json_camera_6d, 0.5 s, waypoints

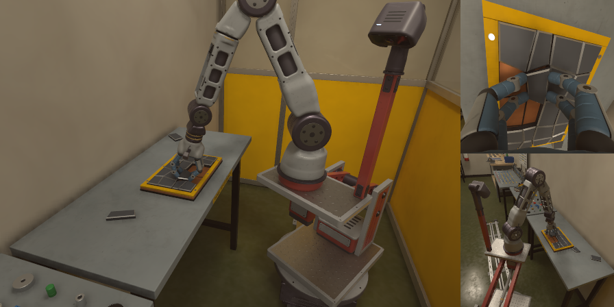R -168 77 1011, -26 85 46, -96 -28 -3, 31, tips 18 -23 146, 18 25 146, -18 22 146, -18 -22 145. Base. Camera 546, 2 -90 -43
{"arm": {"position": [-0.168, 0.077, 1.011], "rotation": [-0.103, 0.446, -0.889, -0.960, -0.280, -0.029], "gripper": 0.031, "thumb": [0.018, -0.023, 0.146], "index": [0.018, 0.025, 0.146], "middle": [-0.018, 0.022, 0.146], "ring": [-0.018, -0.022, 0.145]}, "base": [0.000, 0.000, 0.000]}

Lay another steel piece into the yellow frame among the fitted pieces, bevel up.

{"arm": {"position": [-0.168, 0.080, 1.012], "rotation": [-0.107, 0.447, -0.888, -0.959, -0.282, -0.026], "gripper": 0.017, "thumb": [0.018, -0.017, 0.144], "index": [0.018, 0.017, 0.144], "middle": [-0.018, 0.017, 0.144], "ring": [-0.018, -0.018, 0.144]}, "base": [0.000, 0.000, 0.000]}
